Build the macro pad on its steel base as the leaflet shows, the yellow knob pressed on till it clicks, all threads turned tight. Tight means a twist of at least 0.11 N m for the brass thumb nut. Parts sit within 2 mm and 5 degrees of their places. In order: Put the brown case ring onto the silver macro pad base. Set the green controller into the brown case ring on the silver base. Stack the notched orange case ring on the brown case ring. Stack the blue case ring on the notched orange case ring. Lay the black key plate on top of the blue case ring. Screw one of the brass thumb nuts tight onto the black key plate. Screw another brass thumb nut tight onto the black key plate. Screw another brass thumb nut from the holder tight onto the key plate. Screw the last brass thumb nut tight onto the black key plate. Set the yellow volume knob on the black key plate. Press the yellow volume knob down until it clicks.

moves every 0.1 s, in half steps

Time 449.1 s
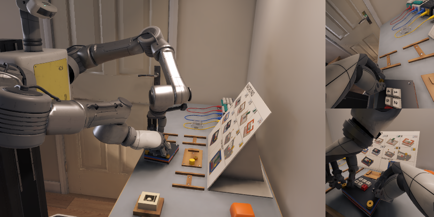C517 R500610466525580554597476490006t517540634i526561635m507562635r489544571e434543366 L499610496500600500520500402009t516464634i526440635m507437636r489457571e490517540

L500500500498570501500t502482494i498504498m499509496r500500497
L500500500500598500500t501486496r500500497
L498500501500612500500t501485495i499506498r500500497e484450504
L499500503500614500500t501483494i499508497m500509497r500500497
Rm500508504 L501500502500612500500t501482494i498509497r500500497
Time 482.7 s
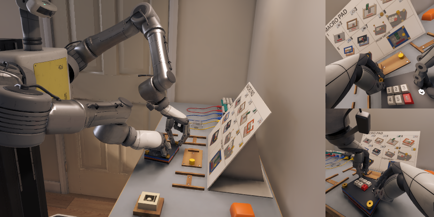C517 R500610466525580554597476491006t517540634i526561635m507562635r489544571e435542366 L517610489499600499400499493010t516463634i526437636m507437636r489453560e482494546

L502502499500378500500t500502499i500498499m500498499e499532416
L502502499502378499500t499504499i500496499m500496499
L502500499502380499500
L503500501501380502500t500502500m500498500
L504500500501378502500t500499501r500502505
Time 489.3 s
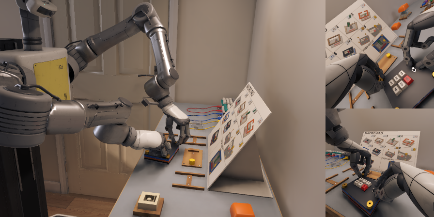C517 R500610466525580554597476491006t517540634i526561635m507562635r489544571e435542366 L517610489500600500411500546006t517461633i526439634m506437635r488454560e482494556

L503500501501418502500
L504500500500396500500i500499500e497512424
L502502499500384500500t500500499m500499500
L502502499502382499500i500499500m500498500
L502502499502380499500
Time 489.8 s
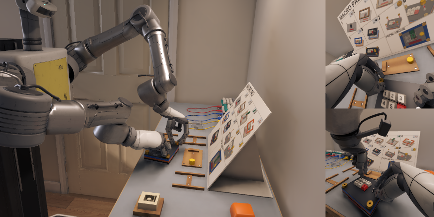C517 R500610466525580554597476491006t517540634i526561635m507562635r489544571e435542366 L517610489500600499408500461012t516464633i526437635m506435635r488454560e482498539

L504502498500382500500t500499500e506550435
L504500500501380502500
L504502500501380502500
L504502500501380502500
L504502500500382500500t500503501i500500501m501501501r501503511
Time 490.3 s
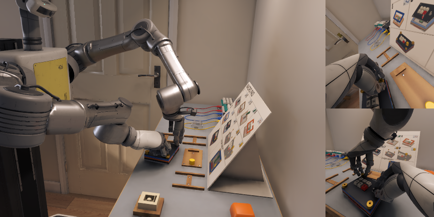C517 R500610466525580554597476491006t517540634i526561635m507562635r489544571e435542366 L518610489500600500488500401012t516464633i526436635m506434635r488454560e485513527

L503502503500382500500i500503501m501504501
L503504503498384501500i500504500e519566510
L503502503498404501500i500506499m500501499
L505502502500434500500t500498500i499502500m500502499
L503502501500484500500t501492498i499503499m500505498r500500499
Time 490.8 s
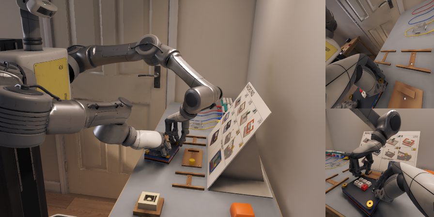C517 R500610466525580554597476491006t517540634i526561635m507562635r489544571e435542366 L518610489500600501568500427012t516466634i526440636m507436636r489457571e489526530

L502502499498534501500t501485495i498506497m500509496r500500497
L501500497498578501500t502480493i498510496m499513495r500500497
L501500497500604500500t501481493i498510496m499512494r500500497
L500498500499618498500t501482493r500500497
Rm499499499 L500500500500622500500t501482493r500500497e479428502
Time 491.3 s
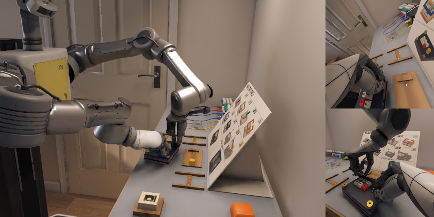C517 R500610466525580554597476491006t517540634i526561635m507562635r489544571e435542366 L518610489500600500511500401005t517461633i526442635m507438635r489457567e486517527

L500498500500622500500t501482493r500500497
L498498501500620500500t501482493r500499497
Rm499498500 L498498501500620500500t501482493r500499497
L499498503500620500500t501482493e489442548
L499498503500622500500t501482493r500499498
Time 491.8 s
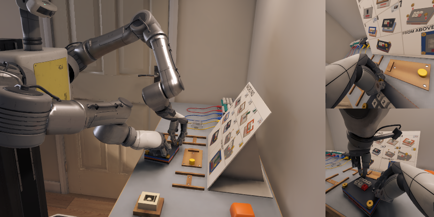C517 R500610466525580554597476491006t517540634i526561635m507563635r489544571e435542366 L518610489500600500419500441005t517462633i526442635m507438635r489456562e482501535

Rm499498500 L500500504500620500500t501482493
L500500504500620500500t501482493r500499499e501474584
Rm499497500 L500498504500616500500t501482493r499498499
L500498504500598500500t501481493
L500498506498568501500t501486496i498506498m500508497
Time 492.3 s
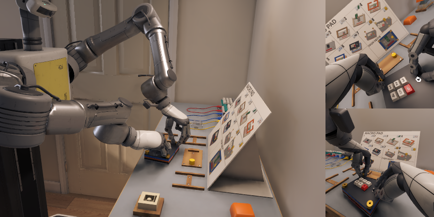C517 R500610466525580554597476491006t517540634i526561635m507562635r489544571e435542366 L517610489500600501406499535005t517462633i526442635m507438635r489453560e483494553

L502498504498518501500t500495499i499502499m500503499r501501500e500498517
Rt497481503 L502500504498468501500t500501500i500500499m500500499r501501501
L503500501500424500500i500500499m500500499
L503500501500396500500t500501500m500500499e497512424
L502500499502384499500i499500500m500499500
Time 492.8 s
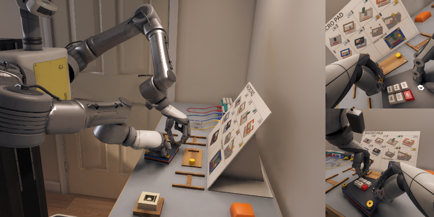C517 R500610466525580554597476491006t517540634i526561635m507562635r489544571e435542366 L518610489499600499400499502010t516464634i526440635m507437635r489454561e483496548

L502500499502382499500t500501499i500499500m500498500
L502502499502382499500
L503502501501382502500i500499500
L503502501501382502500e509558447
L503502501501382502500
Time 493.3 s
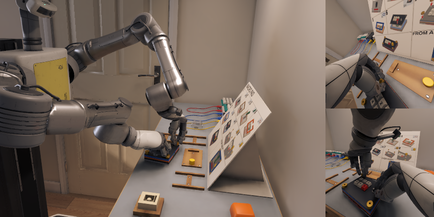C517 R500610466525580554597476491006t517540634i526561635m507562635r489544571e435542366 L518610489500600499449499414013t516465633i526438635m507435635r489454561e484506531

L504502500500382500500
Rm499498499 L504502500500382500500t499502502i500500501m500501501r500503510
L505504502500382500500t500499502i500499501m500504501
L503504503498386501500t500498501m500505500
L503504503498406501500t501494500m500501499
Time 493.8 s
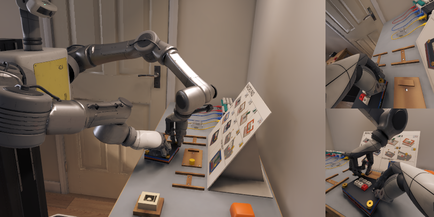C517 R500610466525580554597476491006t517540634i526561635m507563635r489544571e435542366 L518610489501600501548500412012t516465634i526437636m507436636r489457571e488523528

L503502503498434501500t501494500
L503502501498486501500t501495500
L503502501500534500500t500493498i499505499m499506498e491484484
L500502500500578500500t501487495i498508497m499510496r500500497
L500500500500604500500t501486494i498509497m499511496
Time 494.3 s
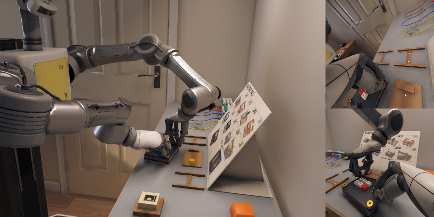C517 R500610466525580554597476491006t517540634i526561635m507563635r489544571e435542366 L518610489501600500549500413007t517461634i526439635m506437635r489457570e488523528

Rm499497500 L500500500500618500500t501485494m500510496r500500497
L500500500500620500500t501482493i499508497m500510496r500500497
L500498500500620500500t501480492i498508496r500500497e481430512
L501498502500620500500t501479492i498509497m500511495r500500497
L499498503500618500500t501479492i498508497r500499497
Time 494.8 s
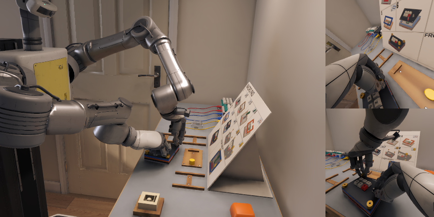C517 R500610466525580554597476491006t517540634i526561635m507562635r489544571e435542366 L518610489500600500449500414006t517461634i525440635m507438635r489457565e484507530

Rt497481504 L499498503500618500500t501479492r500499497
L500500504500618500500t501479492e492452561
L500500504498618501500t501479492r500499498
L500498504498618501500t501479492
Rt496479503 L500500504498614501500t501479492r500499499e505486587
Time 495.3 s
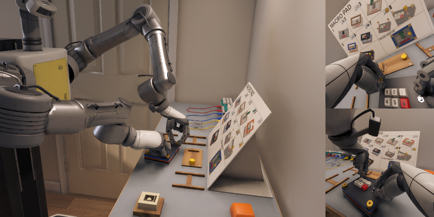C517 R500610466525580554597476491005t517541635i526561635m507563636r489544571e435542366 L517610489499600500400499501006t517461634i525440635m507438635r489455561e483496547

L500500504497594499500t501479492r499498499
Rt496479502m499497498 L502498504497568499500t501479492
L502500504498538501500t501479492
Lt500480492
Rm499496499 Lt500480492
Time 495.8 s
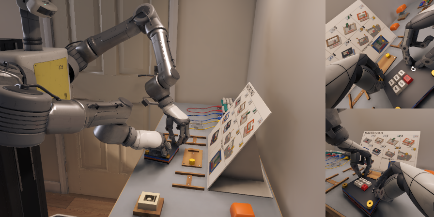C517 R500610466525580554597476491006t517540634i526561635m507562635r489544571e434542366 L517610489500600500415500552006t517460634i526440635m507437635r488453560e483494558

Lt500480492
L503498503500494500500t500485494i499507497m499509496
L503500503500476500500t500495498i499502499m500503499
L503500501500450500500t500501500i499500500m500499500e501504470
L503500501500418500500i499499500
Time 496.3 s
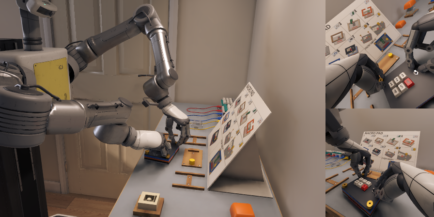C517 R500610466525580554597476491006t517540634i526561635m507562635r489544571e435542366 L517610489500600500407500537008t517462634i526439635m507436636r488453560e483495555

L504500498500396500500m500499500e497512419
L502500499500384500500t500500499i500499500
L502500499500382500500t500502500i500498500m500497500
L502502499503380501500i500497500
L504502498501382502500t500501500e506552431
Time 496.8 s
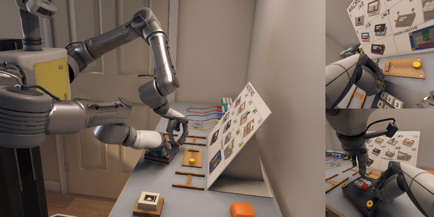C517 R500610466525580554597476491006t517540634i526561635m507562635r489544571e435542366 L518610489501600499418500443015t516465634i526436635m507433636r488453560e483501537

L504502498501380502500m500499500
L504502498500382500500i500499500r500501503
L503504501501380502500
L503502503501380502500i500502500m500503500r501503510
Rm499497499 L503502503498382501500t500497501i500505500m500506500
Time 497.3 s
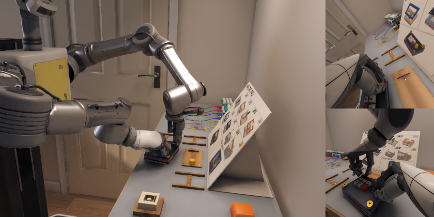C517 R500610466525580554597476491006t517540634i526561635m507562635r489544571e435542366 L518610489500600500509500400015t516465634i526434635m507433636r489455565e486517528

L503504503498386501500i500505500m500506500
L503504503500404500500t501496500i500505500m499501499r500500502
Rt497481503 L503502503500432500500t500498500i500501500m499503499e511534511
L503502501498486501500t501490497i499504498m499507497r500500499
L502502499498534501500t502482494i498507497m500511496r500500497
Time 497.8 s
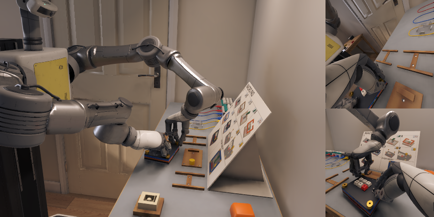C517 R500610466525580554597476491006t517540634i526561635m507562635r489544571e434542366 L518610489500600501569500427008t516462635i526440635m506436636r489457571e489527530

L501502497498578501500t502481493i498508497m500512495
L499500498500604500500t501484494i499506497m500510495r500500497
L500500500500618500500t501483494i499508497m499512495r500500497
L500500500500620500500t501480492m499513494r500500497e480430499
L498500501500620500500t501479492i498508497r500500497
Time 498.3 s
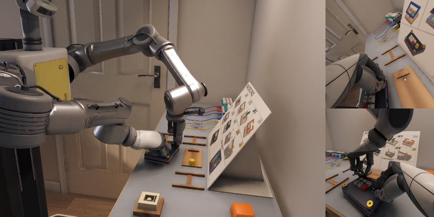C517 R500610466525580554597476491006t517540634i526561635m507562635r489544571e435542366 L518610489500600500500500400006t517461634i526441634m507437636r489456566e486514528

L499500503500620500500t501479492r500499497
L499500503500620500500t501479492r500499497
L499500503500618500500t501479492r500499497
L499500503500618500500t501479491r500499498e492452561
L500500504498618501500t501479491
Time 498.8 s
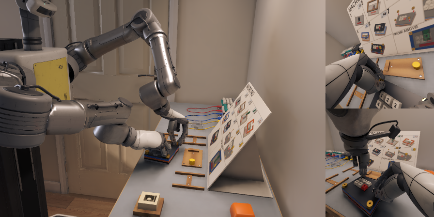C517 R500610466525580554597476491006t517540634i526561635m507562635r489544571e435542366 L518610488500600500409500459006t517461634i526441634m507437636r489455561e483499538

L500500504498620501500t501479492r500498499
L500500506498614501500t501479492e504484589
L500500506497594499500t501479492
L502498506497566499500t500484495i498506498m499509496
L502500504498516501500t500495498i499502499m500503498
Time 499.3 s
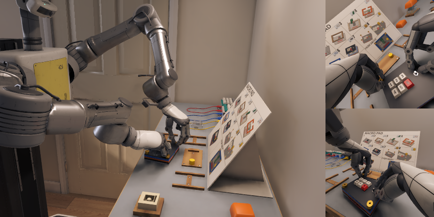C517 R500610466525580554597476491006t517540634i526561635m507562635r489544571e434542366 L517610489500600500411500545006t517461634i526441635m507437636r489453560e483495557

L503500503500466500500t500501500i500501500m501500500
L503500501500420500500i500500499m500499500e500508446
L504500500500394500500t500501500
Rm500497499 L504500498500384500500i500499500m499500500e498520410
Rt497481503 L503502501500382500500t500502500i500498500m500498500
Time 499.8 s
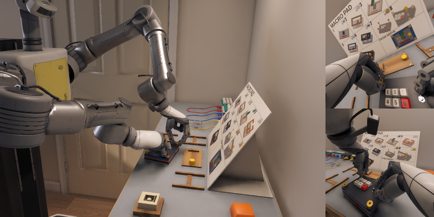C517 R500610466525580554597476491006t517540634i526561635m507562635r489544571e435542366 L518610489500600499402500481011t516464634i526439635m507435636r489453560e483497544

L502502499500382500500t500502500i500497500m500497500
Rm499497499 L502502499501382502500t500502499
L504502498501382502500i500499500
L504502500501380502500t500499500i500498500r500502504e510564455
L503502501501380502500t500500501r500503507
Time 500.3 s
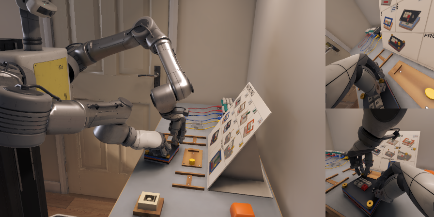C517 R500610466525580554597476490006t517540634i526561635m507562635r489544571e435542366 L518610489501600500467500406016t516466633i526436635m507432636r489454561e485510530

L503502501500382500500t500501501i500500501m500503499r500503510
L503504503500382500500t500498500i500503500m500507499
L506504504498386501500t501495500i500504500
L506504504498404501500i500505500m500502500
L503502503498434501500t501496500m500500499
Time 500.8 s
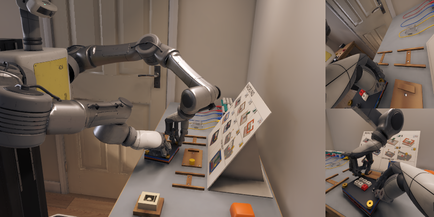C517 R500610466525580554597476491006t517540634i526561635m507562635r489544571e435542366 L518610489501600500561500420010t516463634i526438635m507436636r489457571e489526530

Rm499496500 L503502501498484501500t500501500i499505500
L503502501498534501500t500496499i499502500m499504499
L502502499500578500500t501489497i498504498m499507498r500499498e484462476
Rt497482504m499497500 L499502498500606500500t502483494i498507496m499510496r500500497
L499500498500618500500t502479492i498509496m500511495r500500497
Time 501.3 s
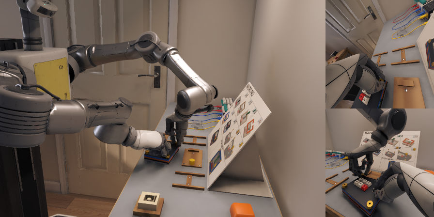C517 R500610466525580554597476491006t517540634i526561635m507562635r489544571e435542366 L518610489500600500531500405006t517461634i525440635m506437635r489456569e487521528

L500500500500620500500t502479492i498511496m500511495r500500497
Rm499497499 L499500503500622500500t502480492r500500497e482430514
L499500503500622500500t501479492i498510496r500500497
L499500503500620500500t501479492i498509496r500499497
Rt496480503 L499500503500620500500t501479492r500499497
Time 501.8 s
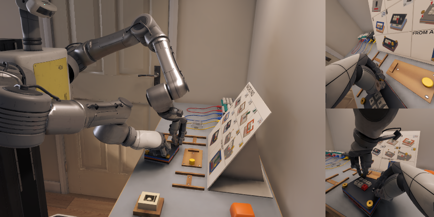C517 R500610466525580554597476491005t517541635i526561635m507562636r489544571e435542366 L518610488500600500433500425005t517461634i526442635m507437635r489456564e484504533

Rt496480502 L500500504500620500500t501479492r500499497e494450565
L500500504498622501500t501479492
Rt496479502 L500500504498620501500t501479492r500499498
Rm499497499 L500500506500616500500t501479492i498508497e502484590
L500500506499598498500t501479492r500498499
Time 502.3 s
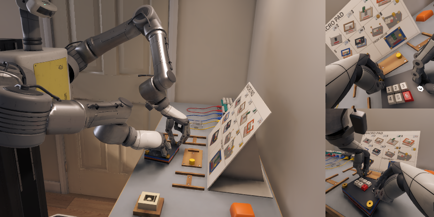C517 R500610466525580554597476491006t517539634i526561635m507562635r489544571e435542366 L517610489499600500402499520005t517461634i526442635m507438635r489454561e483496552

L500498506497572499500t501479492
L502500504498540501500t501479492m499511495
Lt501479492
Rt497481503 Lt501479492i497509496
Lt501480492
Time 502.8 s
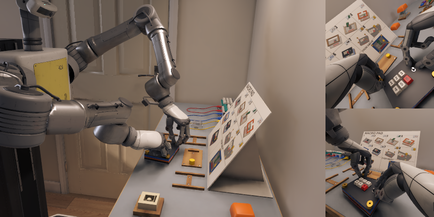C517 R500610466525580554597476491006t517539634i526561635m507562635r489544571e435542366 L517610489500600500414500551005t517460634i526441635m506437635r489453560e483495559

L503500503500498500500t500484494i498507497m500509496
L503500503500478500500t500495498i500503499m500503498
Rm499498500 L503500503500452500500t500501500i501500500m500499500e501502470
L503500501500420500500i500499500
L503500501500396500500m500499500
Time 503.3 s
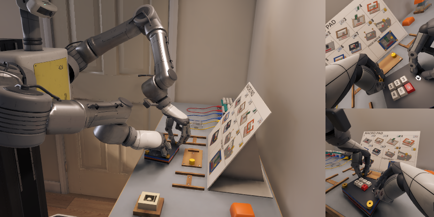C517 R500610466525580554597476491006t517539633i526561635m507562635r489544571e435542366 L517610489499600499402500522009t516463634i527440635m506436635r489453560e483496553

Rt497482504 L502500499502384499500t500500499i499499500m500499500e500522409
L502502499502382499500t500501500i500497500m500497500
L502502499502380499500t500502499i500497499
L502502499501380502500e505552433
L504502500501382502500t500501500i500499500
